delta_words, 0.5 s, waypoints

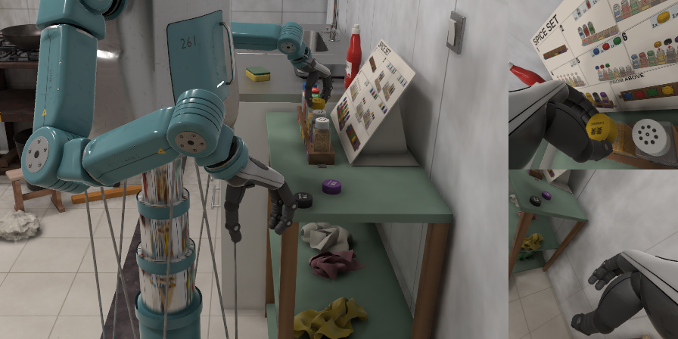R 10 467 807, 0 100 0, 86 0 51, 54, tips 15 12 124, 21 81 126, 4 81 125. L 194 548 1705, 1 100 1, -76 1 -65, 39, tips 15 -18 124, 21 -73 125, 4 -72 125. Base. Camera 680, 1 41 91, 100 -1 0

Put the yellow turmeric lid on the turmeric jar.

R right 0 close 1t500501500i500500500m500500500 L down 5 away 1 close 14t501484497i499512498m500506499 B500500500
